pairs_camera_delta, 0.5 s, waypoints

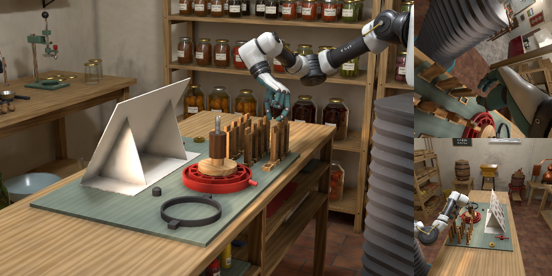R 217 -69 1834, -14 99 2, 89 14 -44, 16, tips 15 32 124, 24 63 126, 6 62 126, -10 40 66, -21 39 59. Base. Camera 639, 0 -96 -29

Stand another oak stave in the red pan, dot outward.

position x=+1 y=+19 z=+6 rotation rx=-0.5 ry=-1.1 rz=+0.0 grip=+1 thumb thumb_x=+0 thumb_y=+0 thumb_z=+0 middle middle_x=+0 middle_y=+0 middle_z=+0 ring ring_x=+0 ring_y=+0 ring_z=+0 little little_x=+0 little_y=+0 little_z=+0 | base forward=+0 left=+0 turn_left=+0.0
